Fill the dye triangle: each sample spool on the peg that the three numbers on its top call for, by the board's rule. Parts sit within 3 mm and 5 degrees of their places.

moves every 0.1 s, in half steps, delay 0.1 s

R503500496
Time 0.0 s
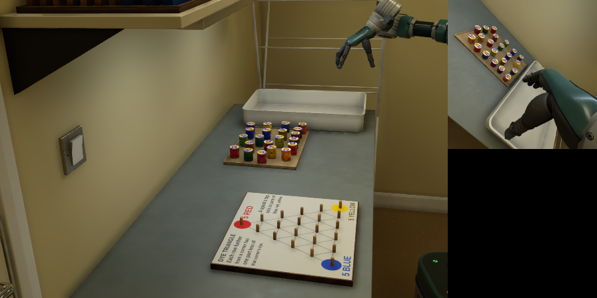C521 R619605728500600500400500504096t515488623i521606624m504606625r487607622l472604602e667581803

hold
Ri501500500r500489501l500498501
R502498499i502500500m501500500r500458494l502476507
Rm502500500r502437467l506446496
Rm502500500r503452448l507440467
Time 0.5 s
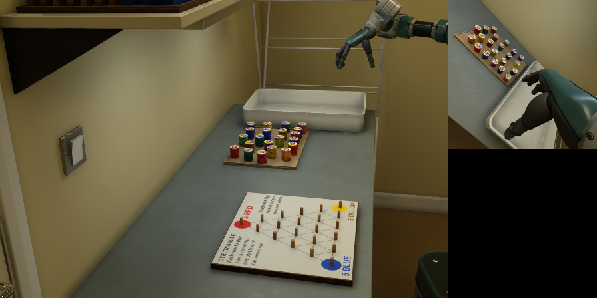C521 R619605728500600500400500504096t515488623i523605624m505606625r487574619l473587608e667581803

Ri501500500l505464455
Rl501491466
Rl500501485
Ri500498501r500500495
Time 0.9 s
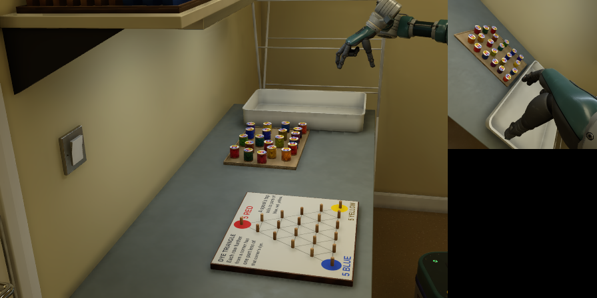C521 R619605728500600500400500504096t515488623i524605624m506606625r490540571l479538563e667581803

R503498496t500506501i500491501m500494500l500501498
R503496496t500511501i500486501m500488500
Rt500512501i500488500m500488500
Rt500512500i500490500m500488500
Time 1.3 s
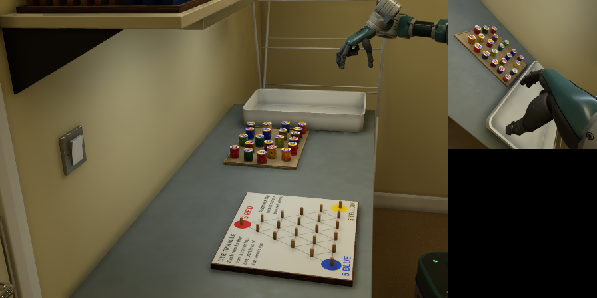C521 R619604728500600500400500504083t515496624i524593626m506597625r490540566l478539560e667581803

Rt500512500i500489500m500488500
Rt500513500i500489500m500488500
Rt500512500i500489500m500488500
Rt500510500i500495500m500490500
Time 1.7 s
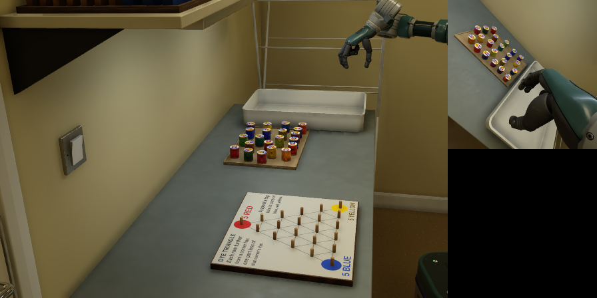C521 R619604728500600500400500504054t515512624i524579626m506582625r490540566l478539560e667581803

Rt500503500i500496500m500495500
R503498496t500502500m500497500
R504498495i500497500
Rt500508499i500495499m500495499r500501498l501500498
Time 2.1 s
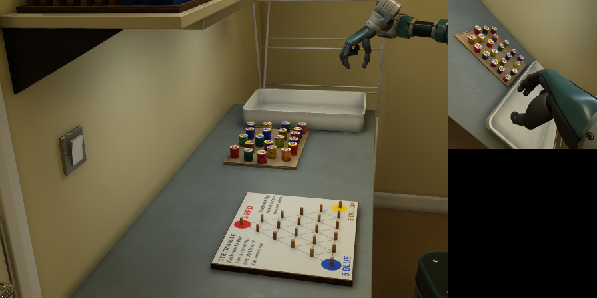C521 R619604728500600500400500504041t515518624i524574626m506574625r490540566l478539560e667581803

Rt500501500i500499500m500499500r500501500l501500500
Rt500500501i500502500m500501500r500500501
Rt500498500
R501496497
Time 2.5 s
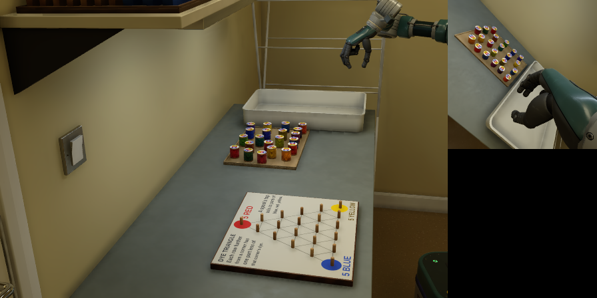C521 R619604728500600500400500504038t515520625i524573625m506573625r490540566l479539560e667581802

R501488497e501492502
R504474498e501476502
R504458498e502460504
R504446498e501448502
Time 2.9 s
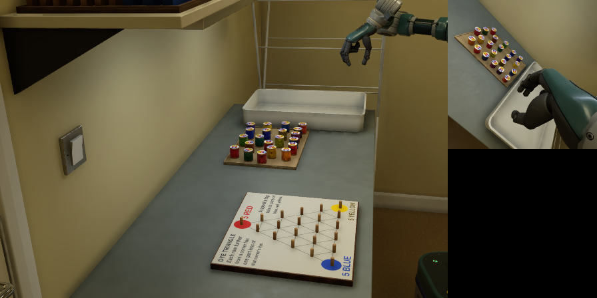C521 R619600728500600500400500504038t515520624i524574625m506574625r490540566l479539560e667579802

R503438496e500444500
R503438496e500444500
R501442497e500448500
R501450497e501452502
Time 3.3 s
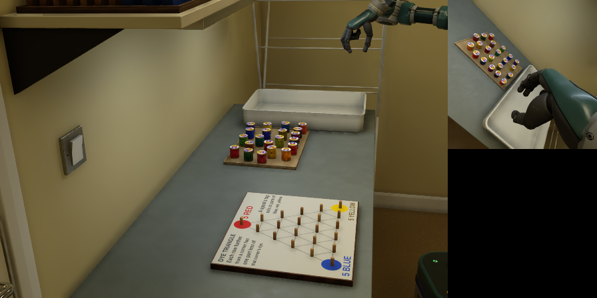C521 R619588728500600500400500504038t515520624i524574625m506574625r490540566l479539560e667568802

R503454496e501454502
R504466498e502460504
R504480498e503478505
Re504492503
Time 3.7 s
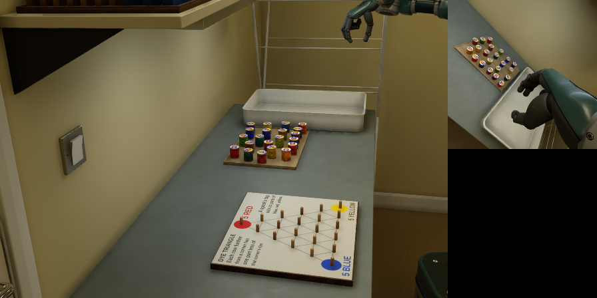C521 R619580728500600500400500504038t515520624i524574625m506574625r490540566l479539560e667558802

hold
hold
hold
hold
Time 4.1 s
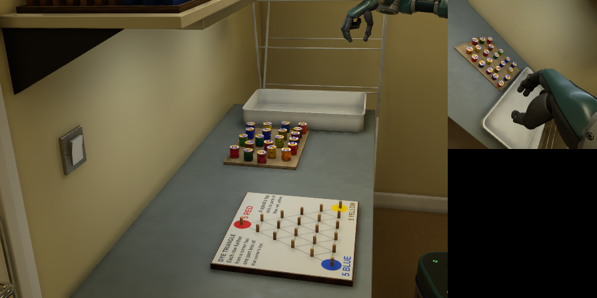C521 R619580728500600500400500504038t515520624i524574625m506574625r490540566l479539560e667557803

hold
R501502497
R499510498500496500500e501516502
R497520499498494501500e503532505
R496530500496492500500
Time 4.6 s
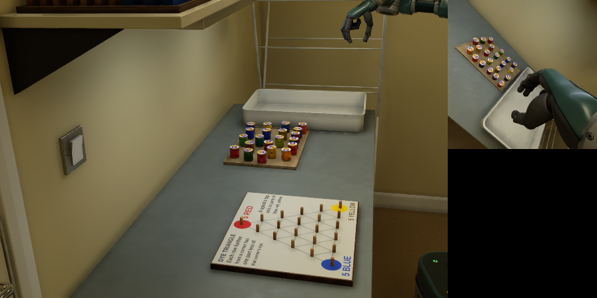C521 R619581728500600500400500503038t515520624i524574625m506574625r490540566l479539560e667558803

R495540503496490500500e510564511
R494544505496490502500e513578507
R494554510496490502500e520588508
R494558514496490502500e529584512
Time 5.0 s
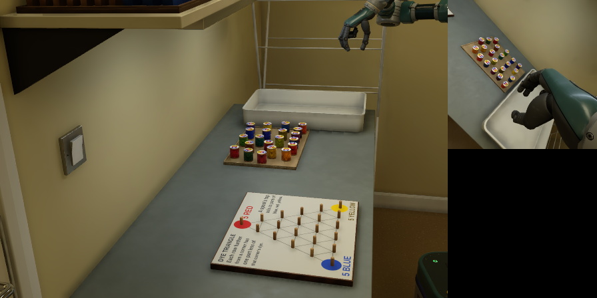C521 R617589729500600496400500496038t515520624i524574625m506574625r490540566l479539560e668570804

R495566521497490504500e536586513
R496566527498492505500e544590511
R499566532500494504500e548584511
R502564535502496504500e552578509
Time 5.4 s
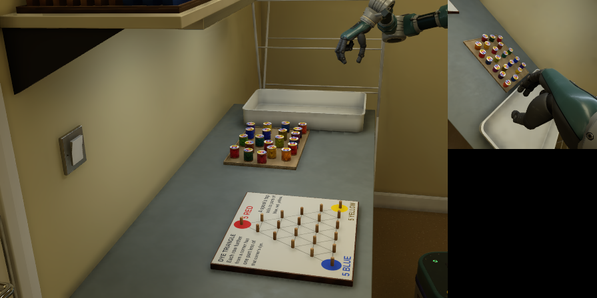C521 R615602734498600494401497490038t515520624i524574625m506574625r490540566l479539560e675586806

R505560536505496504500e552566509
R508556537506498503500e552556509
R509548534506498503500e547546507
R508538528e539536507
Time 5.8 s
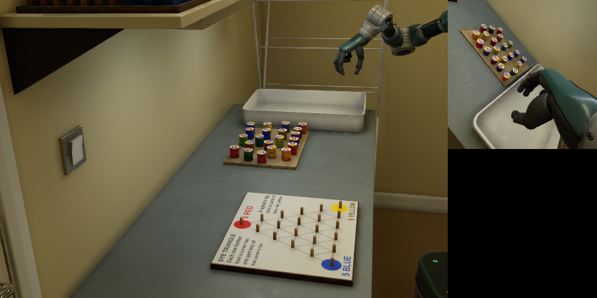C521 R616614741496600497401496488038t515520624i524574625m506574625r490540566l479539560e685600808

R507528521504500503500e530524505
R505518513e520514503
R505508504503500501500
hold
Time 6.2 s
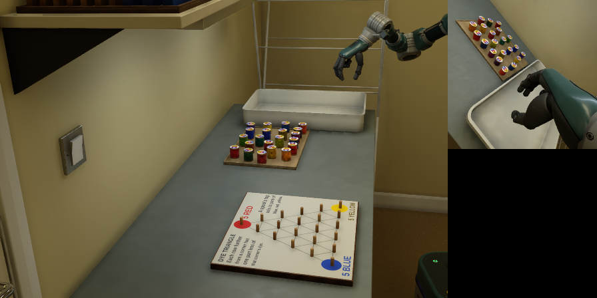C521 R617620746495600499401495487038t515520624i524574625m506574625r490540566l479539560e691606809

hold
R501498497
hold
Re501510493
R503498496e502534474
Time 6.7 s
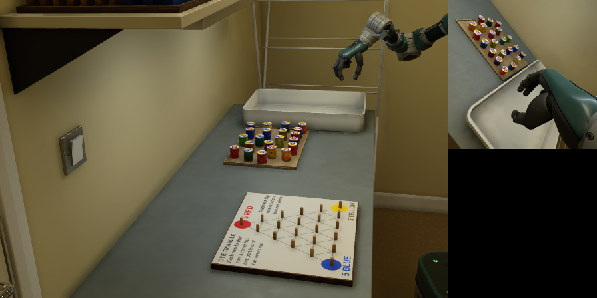C521 R617620746495600499401495487038t515520624i524574625m506574625r490540566l479539560e691606809

Re506556454
Re506564443
Re507562435
Re505558432
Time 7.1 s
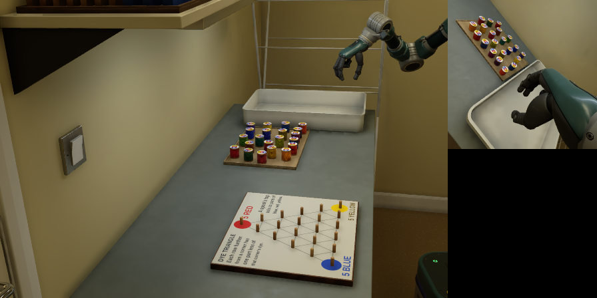C521 R617619746495600499401495487038t515520624i524574625m506574625r490540566l479539560e692615801

R503500496e504554426
Re503542436
hold
hold
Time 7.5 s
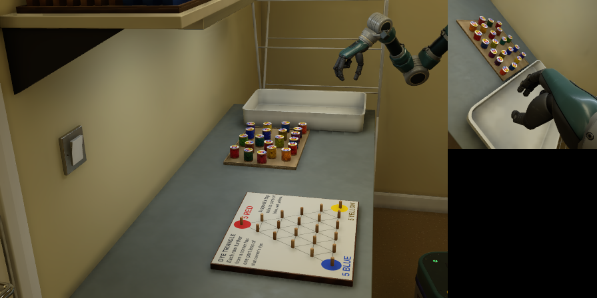C521 R617620746495600499401495487038t515520624i524574625m506574625r490540566l479539560e693626787

hold
hold
hold
hold
B504503505
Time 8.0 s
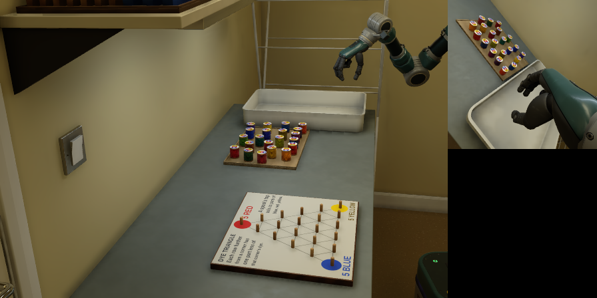C521 R617620746495600499401495487038t515520624i524574625m506574625r490540566l479539560e693626786

B510509515
B518517528
B525524540
B533531550
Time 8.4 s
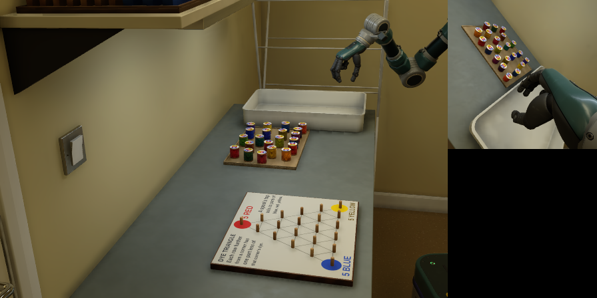C521 R611619736494600499402494483038t515520624i524574625m506574625r490540566l479539560e687626781

B538537559
B543542566
B546546573
B549550578
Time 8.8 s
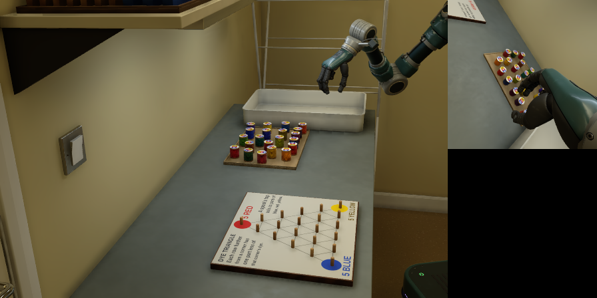C521 R592620697495600498406495466038t515520624i524574625m506574625r490540566l479539560e662626757

B551553582
B552554584
B552553584
B551552582
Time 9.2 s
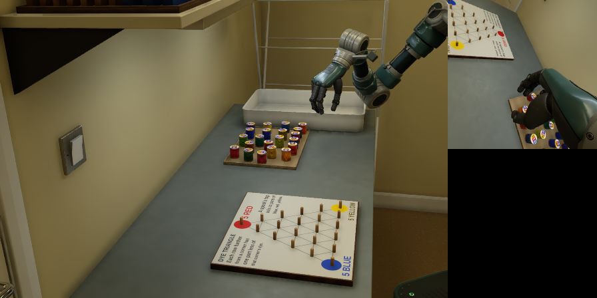C521 R578620641496600497416495446038t515520624i524574625m506574625r490540566l479539560e633626717

R504498503500500500500 B549550579
B546547574
B542543568
B538537560
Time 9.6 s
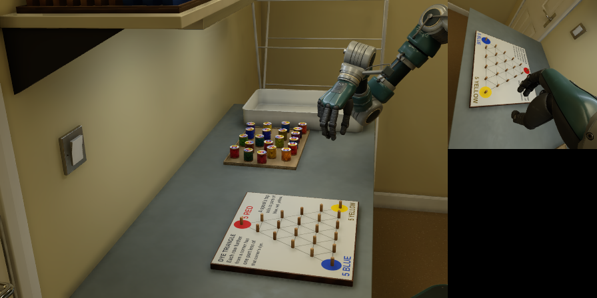C521 R577620587496600496430495429038t515520624i524574625m506574625r490540566l479539560e614626671

B533531551
B526524540
B519518529
B511511517
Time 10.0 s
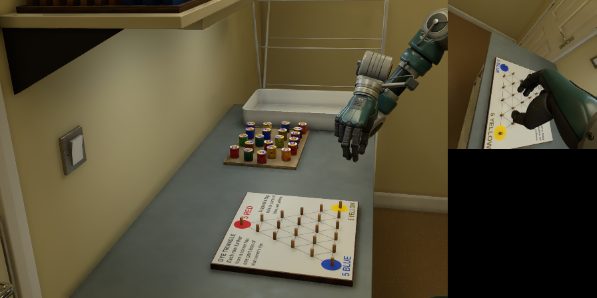C521 R582620553497600496440495420038t515520624i524574625m506574625r490540566l479539560e607626639

hold
hold
hold
hold
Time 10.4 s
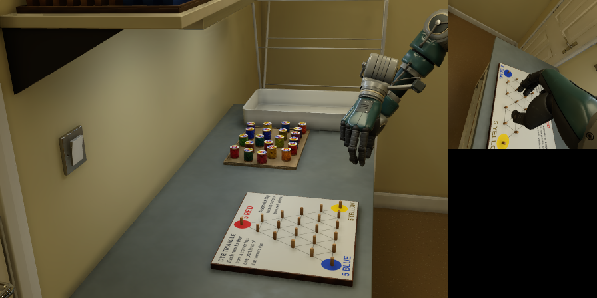C521 R583619549497600496441495419038t515520624i524574625m506574625r490540566l479539560e606626633

hold
hold
hold
hold
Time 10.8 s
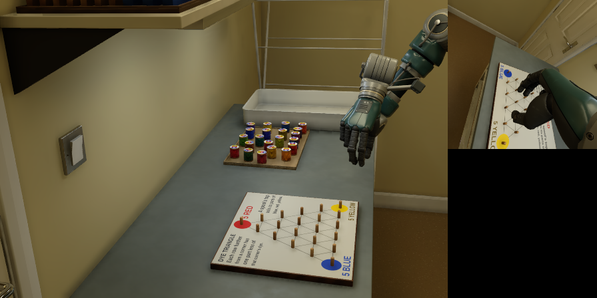C521 R583620549497600496441495419038t515520624i524574625m506574625r490540566l479539560e606626632

hold
hold
R484498522500506500500
R466498547500512500500
R444500574500518500500
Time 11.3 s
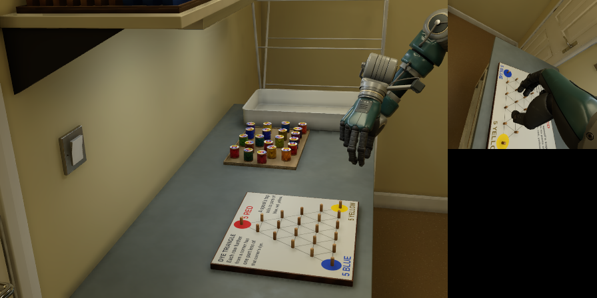C521 R582619550497600496441495420038t515520624i524574625m506574625r490540566l479539560e606626633

R433500589500522500500
R426500597500526500500
R427498598501528502500
R432498598501528502500
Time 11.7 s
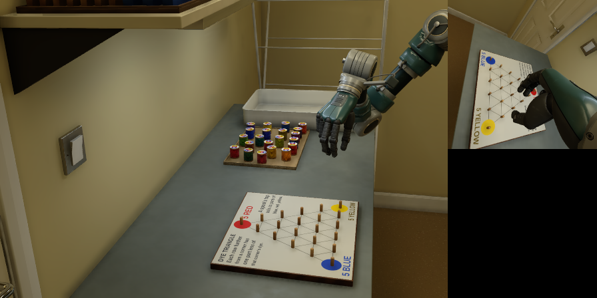C521 R569620566497600496429495429038t515520624i524574625m506574625r490540566l479539560e605625646

R434498599501528502500
R436498603500528500500
R440498605500528500500
R445498607500526500500
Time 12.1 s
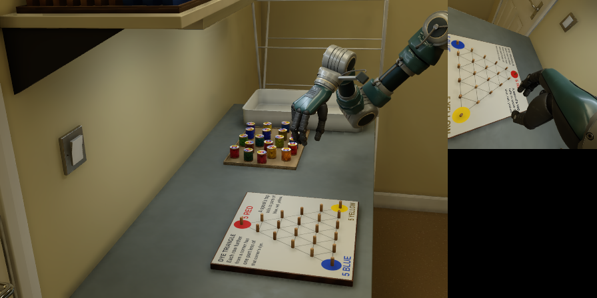C521 R555620586496600497417495444038t515520624i524574625m506574625r490540566l479539560e607623659

R449500610503526501500
R452500612503526501500
R457498612501528502500e523498540
R460498615501528502500e525500535
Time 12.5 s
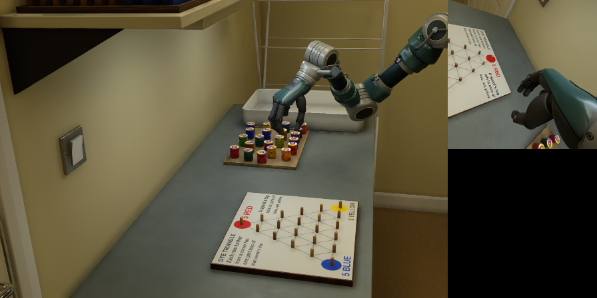C521 R543620608495600498408495460038t515520624i524574625m506574625r490540566l479539560e610622670

R465498615501528502500
R467498619502526499500
R471500618502526499500
R473502618502528499500
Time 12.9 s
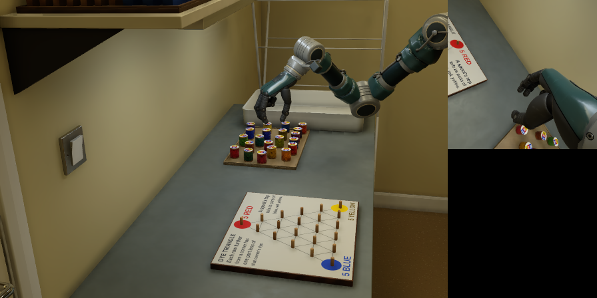C521 R535620631495600498403495478038t515520624i524574625m506574625r490540566l479539560e615621677

R477508616501528502500
R481522602501528502500
R486536582501526502500
R492542549502522499500
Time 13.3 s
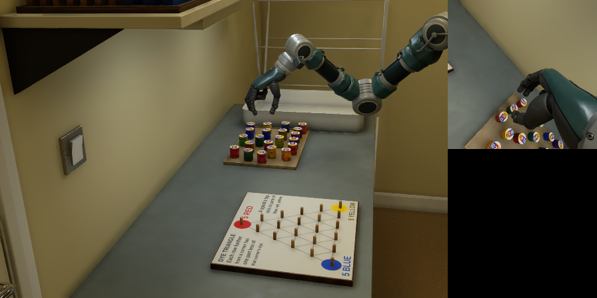C521 R529622654495600499400495497038t515520624i524574625m506574625r490540566l479539560e619621681

R498536522503516501500
R503522505
R503506501501504502500
hold
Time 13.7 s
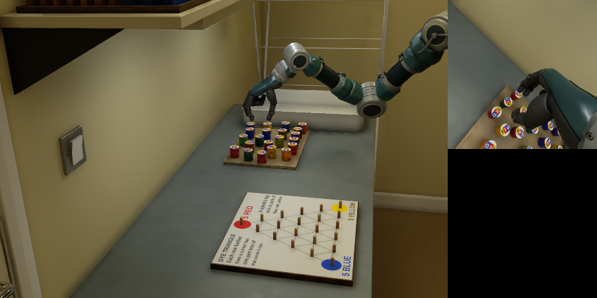C521 R528629661495600501400495508038t515520624i524574625m506574625r490540566l479539560e622624681

hold
R504500498
hold
R507498501
R523498510
R546498524
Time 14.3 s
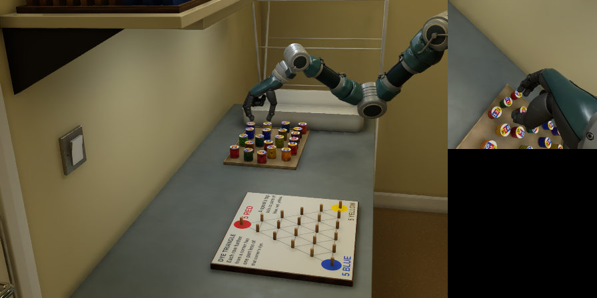C521 R528629661494600501401494509038t515520624i524574625m506574625r490540566l479539560e623624681

R570498536500502500500
R586500544
R589510546500502500500
R586524545500504500500
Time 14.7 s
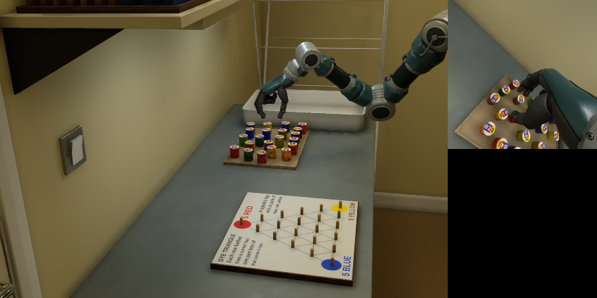C521 R537629667494600501401494510038t515520624i524574625m506574625r490540566l479539560e633628683

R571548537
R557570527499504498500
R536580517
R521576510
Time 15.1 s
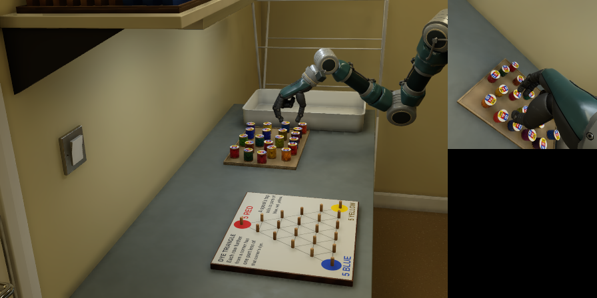C521 R554637676494600501401494512038t515520624i524574625m506574625r490540566l479539560e651633683

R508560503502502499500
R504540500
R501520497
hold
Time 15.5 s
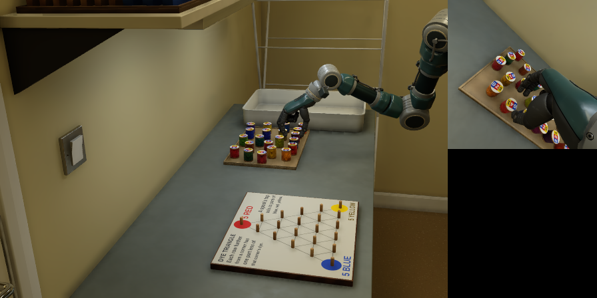C521 R556650677495600501401495514038t515520624i524574625m506574625r490540566l479539560e659635679

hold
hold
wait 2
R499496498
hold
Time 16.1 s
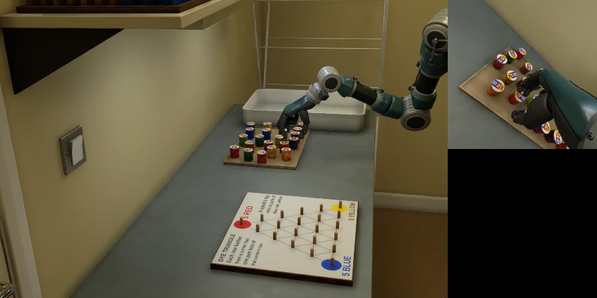C521 R556651677495600501401495514038t515520624i524574625m506574625r490540566l479539560e659635679

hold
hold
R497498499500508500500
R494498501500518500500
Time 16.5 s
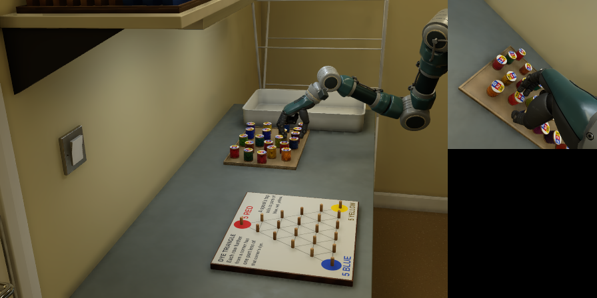C521 R556651677495600501401495514038t515520624i524574625m506574625r490540566l479539560e659635679

R490498503500528500500
R489500506500536500500
R487498505500540500500
R487498505500540500500
